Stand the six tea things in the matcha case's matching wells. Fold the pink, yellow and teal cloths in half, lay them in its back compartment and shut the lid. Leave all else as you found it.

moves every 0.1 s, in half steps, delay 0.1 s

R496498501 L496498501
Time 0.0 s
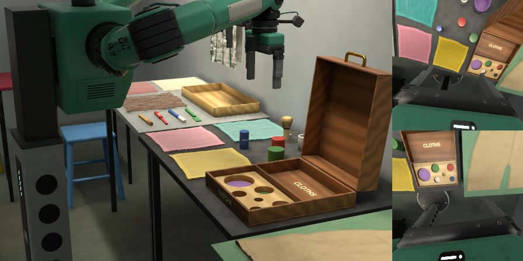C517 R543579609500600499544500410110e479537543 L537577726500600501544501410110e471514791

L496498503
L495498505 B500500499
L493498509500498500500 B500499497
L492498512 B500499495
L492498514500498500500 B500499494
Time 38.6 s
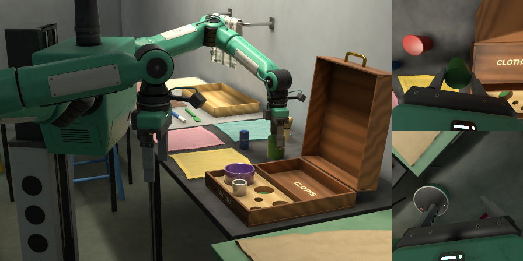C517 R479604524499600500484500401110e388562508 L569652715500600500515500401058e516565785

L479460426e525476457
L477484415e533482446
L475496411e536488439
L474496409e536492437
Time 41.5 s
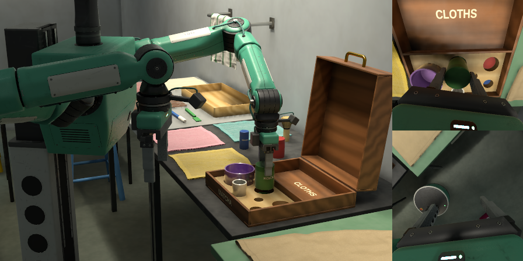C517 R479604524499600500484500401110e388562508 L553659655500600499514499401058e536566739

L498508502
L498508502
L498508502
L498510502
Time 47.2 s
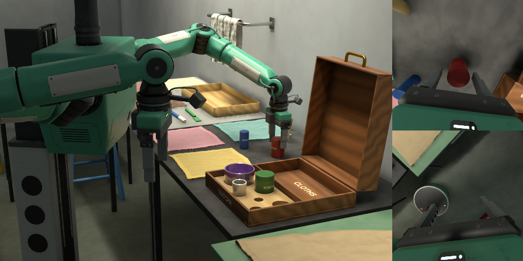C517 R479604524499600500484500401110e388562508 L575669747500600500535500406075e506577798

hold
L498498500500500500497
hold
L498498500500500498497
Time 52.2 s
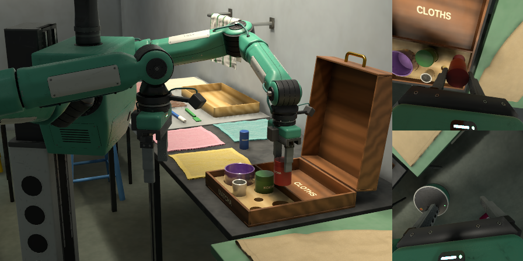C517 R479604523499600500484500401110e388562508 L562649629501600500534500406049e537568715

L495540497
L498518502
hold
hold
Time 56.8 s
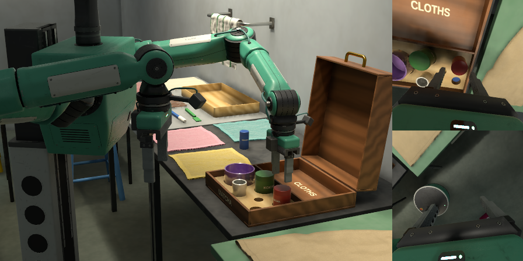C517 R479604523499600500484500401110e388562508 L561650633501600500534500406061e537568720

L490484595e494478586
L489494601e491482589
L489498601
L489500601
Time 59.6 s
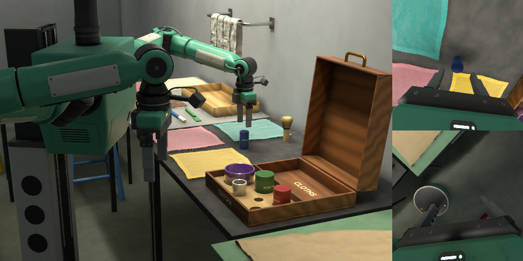C517 R479604524499600500484500401110e389562508 L546660772499600499534500406064e469583819

L500558500
L498538498
L498518498
L498504500
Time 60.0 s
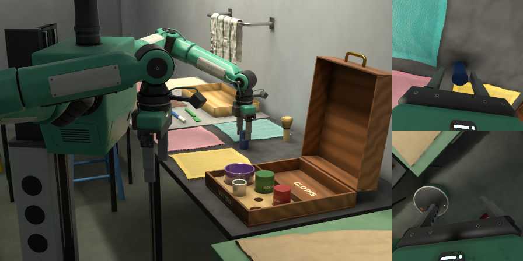C517 R479604524499600500484500401110e389562508 L546670772499600500534500406064e472584818

hold
L500498500500498500497
L498498500
L498498500500500500497
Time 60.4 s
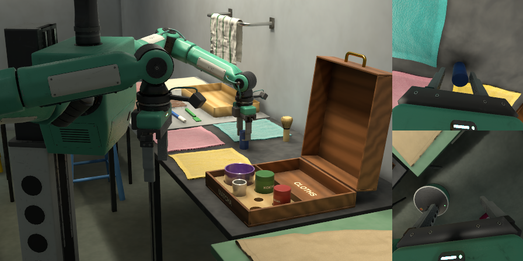C517 R479604524499600500484500401110e389562508 L547670772499600500535500406061e472584818

hold
L498498500500500498497
hold
L498498500500500500497
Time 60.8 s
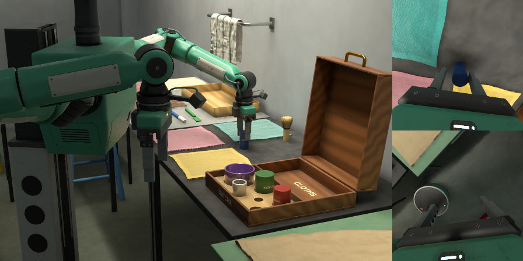C517 R479604524499600500484500401110e389562508 L546670773500600500534500406055e471584819

hold
L500498500500500500497
hold
L498498500500500500497
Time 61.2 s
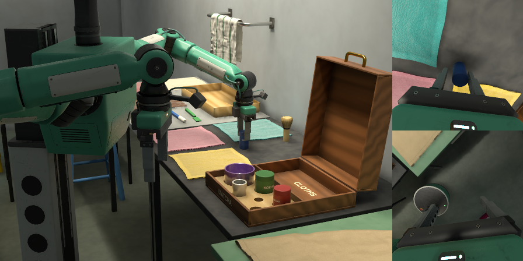C517 R479604524499600500484500401110e389562508 L547669773500600500534500406049e472584818

hold
L498500500500500500497
hold
L498498500500500500497
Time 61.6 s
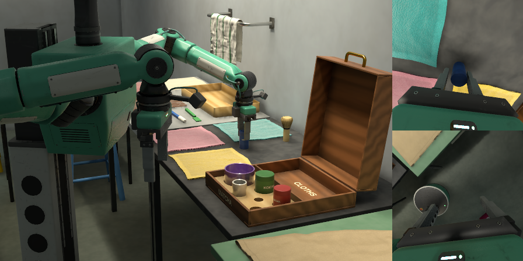C517 R479604524499600500484500401110e389562508 L547670772500600500534500406043e472584818

hold
L498498500500500500497
hold
L498498500500500500497
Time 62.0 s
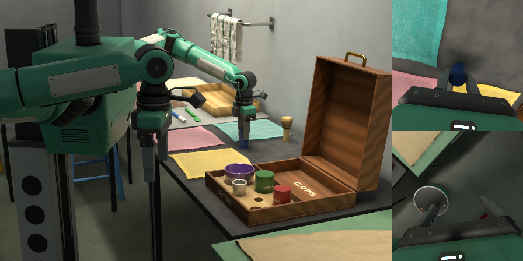C517 R479604524499600500484500401110e389562508 L546669772499600500534500406037e472584818

hold
L498498500500500500497
hold
L500498500500500498497
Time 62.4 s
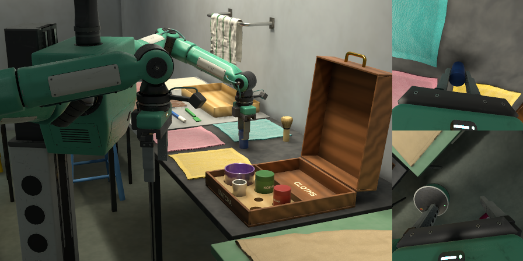C517 R479604524499600500484500401110e389562508 L546669773499600500534500406036e472584818

hold
hold
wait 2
L497476496
L497450494
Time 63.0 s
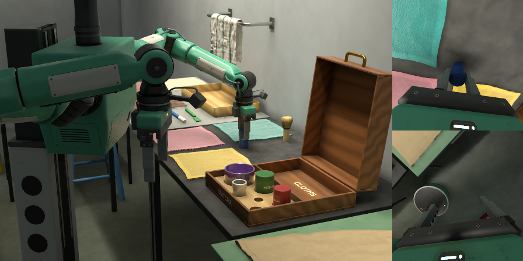C517 R479604524499600500484500401110e389562508 L547669772500600500534500406036e471584819

L496424490
L497410482502500502500
L496412462
L496428440
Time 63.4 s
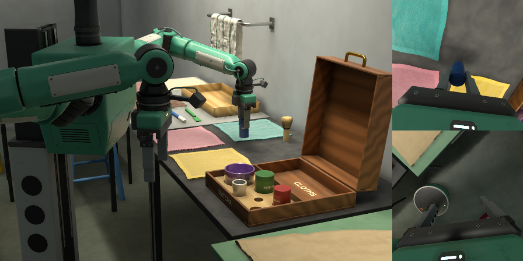C517 R479604524499600500484499401110e389562508 L546651768500600501534501406036e470582819

L496456419
L496480405e559474476
L495492399e568472468
L495494397e572470461
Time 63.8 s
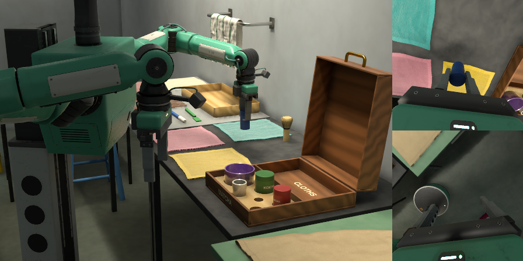C517 R479604524499600500484500401110e389562508 L546645752500600501534501406036e482577814

L495496399e574476457
L495496399e573476453
L495496397e574474447
L495496399
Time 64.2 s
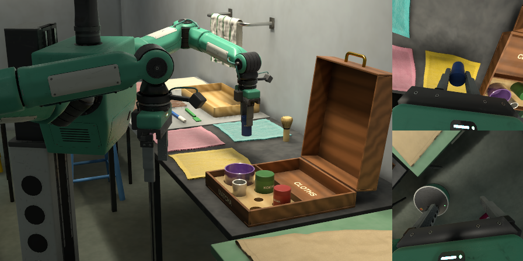C517 R479604524499600500484499401110e389562508 L545644730499600501535501406036e497572804

L495494399
L493494402
L495496399
L495496401e565482420
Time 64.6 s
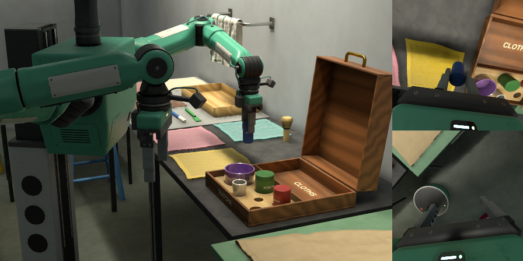C517 R479604524499600500484500401110e389562508 L545644708500600501534501406036e512568790

L495494401e561482417
L495494401e557488415
L495496399e552494414
L495496401e547492409
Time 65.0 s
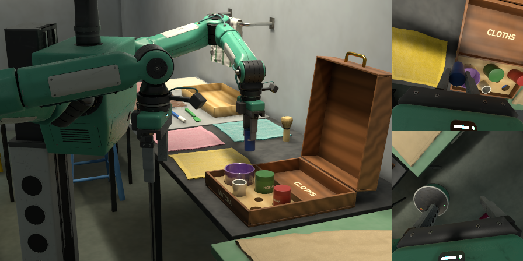C517 R479604524499600500484500401110e388562508 L544643686500600501535501406036e525565771

L495496401e543494405
L495494401e537496406
L495494401e531498407
L495496401e526502404
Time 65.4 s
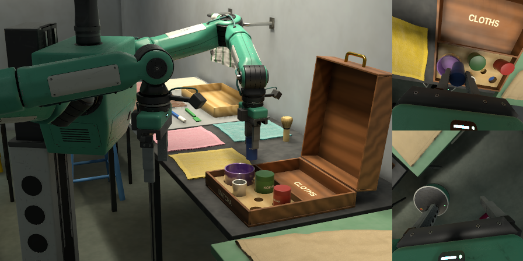C517 R479604523499600500484500401110e388562508 L544642664500600501534501406036e533564751

L493496402e522504403
L494494404e516504406
L495494401e512504403
L496498403e507510399
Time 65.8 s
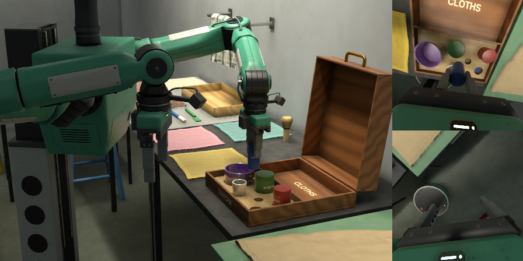C517 R479604524499600500484500401110e388562508 L543642643500600501534501406036e537564730

L496508405e502514406
L497524411
L498546441
L497562470
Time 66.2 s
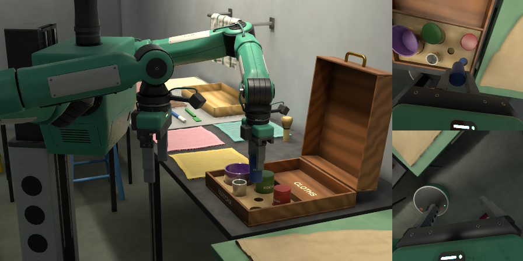C517 R479604523499600500484500401110e388562508 L542646623500600501534501406036e537569712

L499556492
L500540500
L498520500
hold
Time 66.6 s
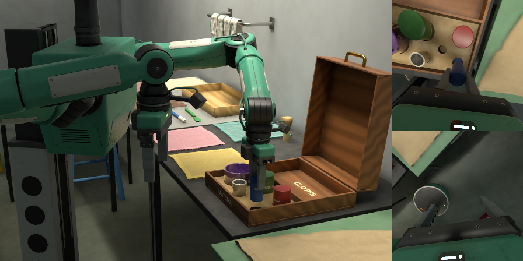C517 R479604524499600500484500401110e388562508 L542657620500600501534501406036e537575709

hold
hold
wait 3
L499496504
hold
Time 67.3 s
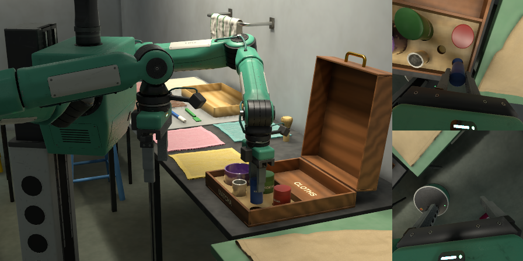C517 R479604524499600500484500401110e388562508 L542657620500600501534501406036e537575709

hold
hold
L498502502
L500506502502500500500
L500510502504500499500
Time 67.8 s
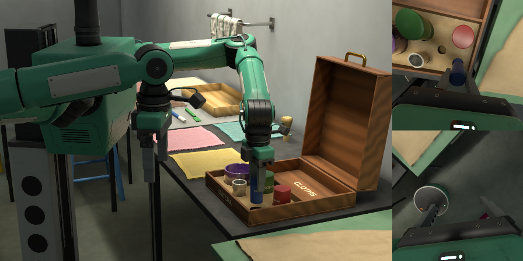C517 R479604524499600500484500401110e388562508 L542657621500600501534501406036e537575709

L498510502
L498508502504500499500
L498508502
L498510502502500498500
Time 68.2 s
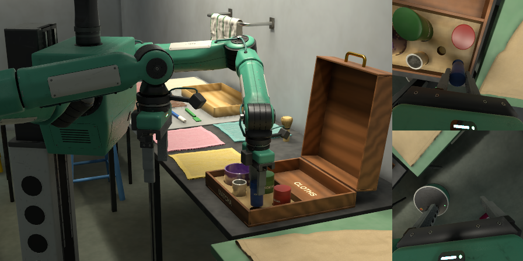C517 R479604524499600500484500401110e388562508 L543659621500600504534503406036e537576707

L498510502502500498500
L498510502
L498510502
L498510502
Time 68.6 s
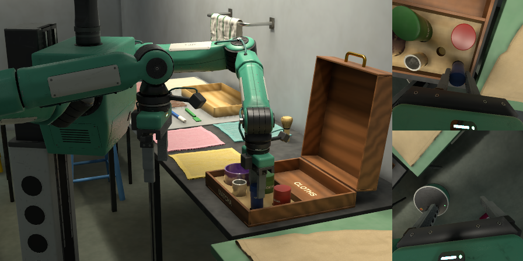C517 R479604524499600500484500401110e388562508 L543662621501600505534504406036e537577706

L498510502
L498508502
L498508502
L500510500
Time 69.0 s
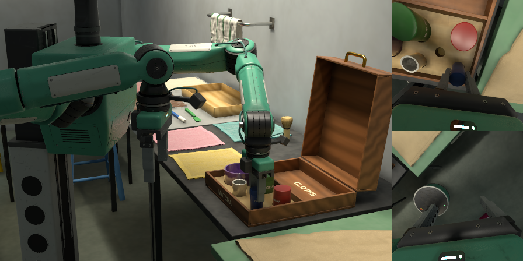C517 R479604524499600500484500401110e388562508 L543664621501600505534504406036e537579706

L498510500
L498510502
L498510502
L498510502
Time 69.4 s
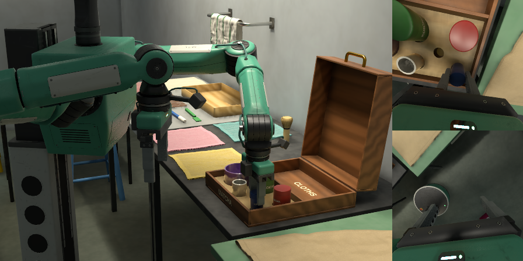C517 R479604523499600500484500401110e388562508 L543667621501600505534504406036e537580705

L498508502
L498498502500500500497
hold
hold
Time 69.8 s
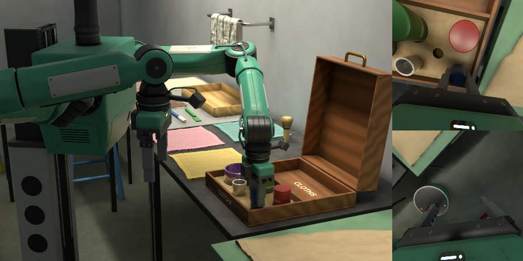C517 R479604524499600500484500401110e389562508 L543668621501600505534504406035e537580705

hold
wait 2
L498498502500500500511
hold
hold
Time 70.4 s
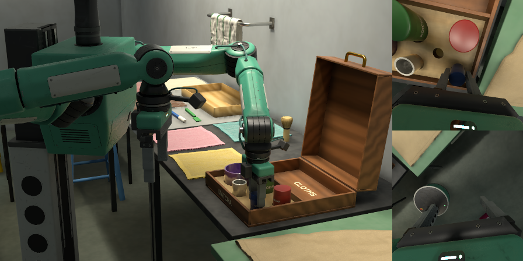C517 R479604524499600500484500401110e388562508 L543668621501600505534504406046e537580705

hold
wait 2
L498474502
L498450502
L499424508
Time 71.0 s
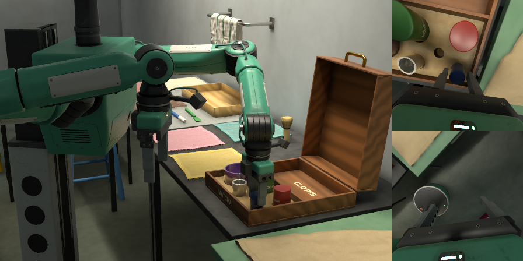C517 R479604523499600500484500401110e388562508 L543663620501600505534504406046e537578706

L501416520500500500503
L508430549
L517454578498498500505
L522476594
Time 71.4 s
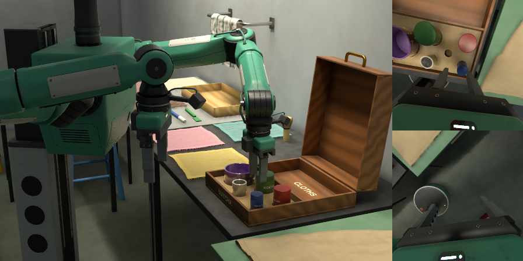C517 R479604523499600500484500401110e388562508 L545649630501600504535503406046e537569718

L521488598498498500507e499486587
L521492598500496500500
L520490596500496500503
L521492600
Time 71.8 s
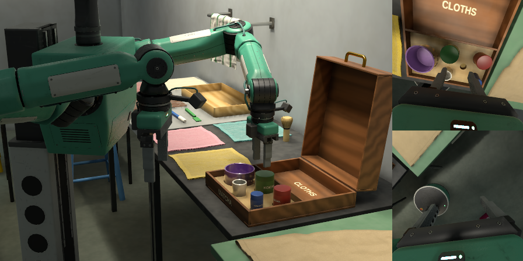C517 R479604524499600500484500401110e388562508 L550647650501600503537503407056e536567738

L521492600498498500500
L521492600
L521492600500496502505e474498584
L520492596500496502500e470492576
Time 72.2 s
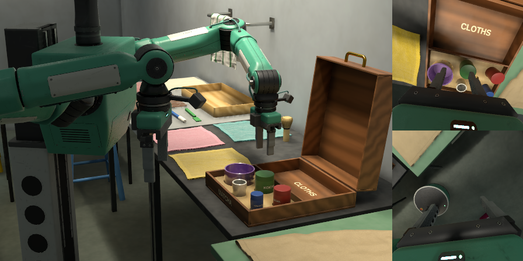C517 R479604524499600500484500401110e388562508 L555645674500600502539502408061e531567758

L520492596
L521492598500498500500
L521492600498496500504
L523492600
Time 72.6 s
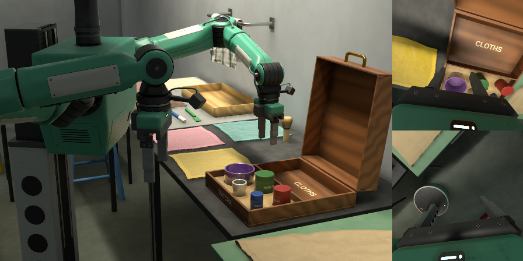C517 R479604524499600500484500401110e388562508 L559644692500600501541501409065e523567775

L523492598500498500503
L521492598500498500500e458504560
L521492598500496498500e455500556
L523492598
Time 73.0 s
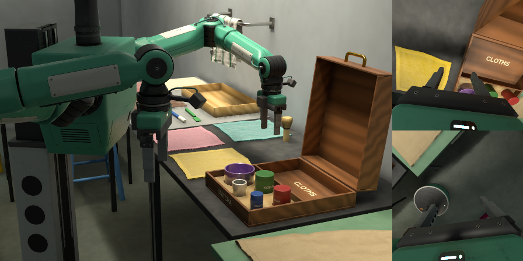C517 R479604524499600500484500401110e388562508 L564642713500600501542500409068e513568789

L525492597500498500503
L527494597498498500500
L528496595
L531496596500498500500e470504527
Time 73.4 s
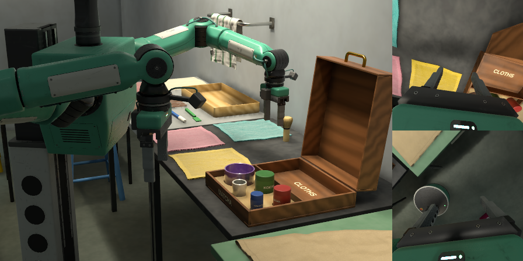C517 R479604524499600500484500401110e388562508 L570641733500600499544499410071e504572798

L530496594502498500500
L532496594502496500500
L532498594500498500503
L533498596500498500500
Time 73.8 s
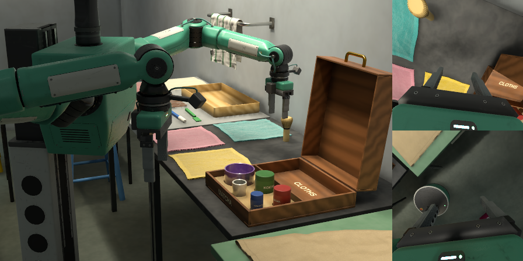C517 R479604524499600500484500401110e388562508 L577641753500600500545500411071e499573803

L530496594
L530496594502498498500e493498505
L530498594
L532498594502498500500
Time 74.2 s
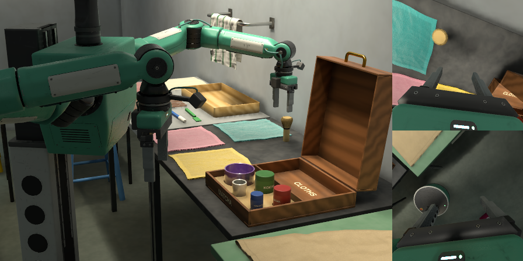C517 R479604524499600500484500401110e388562508 L584641774500600500546500411074e497574805

L532504592500496500500
L525522575
L517540554
L510544533
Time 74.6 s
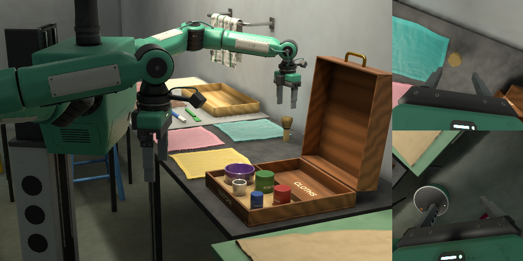C517 R479604524499600500484500401110e388562508 L590645790499600499548500412074e499576804

L505534515
L501518506
hold
hold
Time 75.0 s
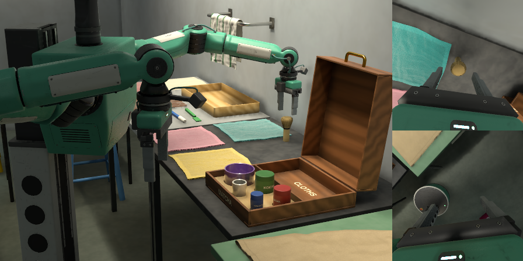C517 R479604524499600500484500401110e388562508 L591651792500600500548500412074e500578803

hold
hold
L498498498
L497498496
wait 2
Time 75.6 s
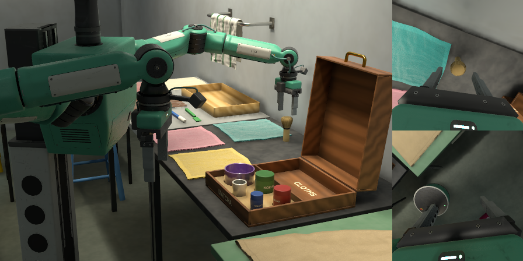C517 R479604524499600500484500401110e388562508 L590650792500600500548500412074e500578803

hold
L498508498
L498518498500500500497
L498528498
L500534500500500498497
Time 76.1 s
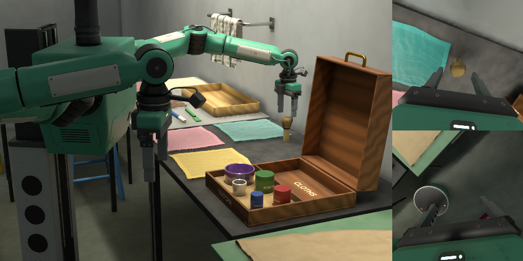C517 R479604524499600500484500401110e388562508 L590654791500600500548500412071e500579803

L498536500
L498532498500500500497
L498524498
L500514498502498500497
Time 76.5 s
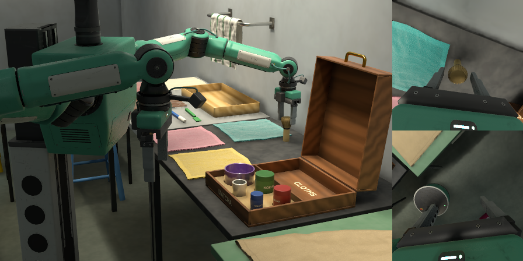C517 R479604524499600500484500401110e388562508 L590661791500600500548500412065e501582802

L498506500e505496495
hold
L498498500
hold
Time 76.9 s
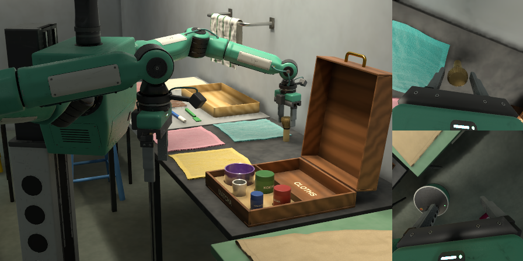C517 R479604524499600500484500401110e388562508 L590662791500600501548501412062e501581802

L498498500498500500497
L498498500498500500496
L498498500500500500497
hold
